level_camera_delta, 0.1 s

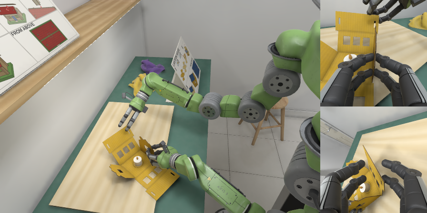R -207 688 731, -54 54 -64, -23 64 73, 32, tips 18 -24 147, 18 24 147, -18 24 147, -18 -24 147. L -77 752 623, -65 41 65, 69 -6 72, 0, tips 19 7 146, 18 -5 146, -18 -7 146, -18 5 146. Base. Camera 816, -3 62 78, 100 5 0

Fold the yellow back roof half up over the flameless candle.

R509492491503492507501t500501500i500500500m500499499r500500500 L500501500500500500500t500484491i500525485m500525486r500475485 B500500500
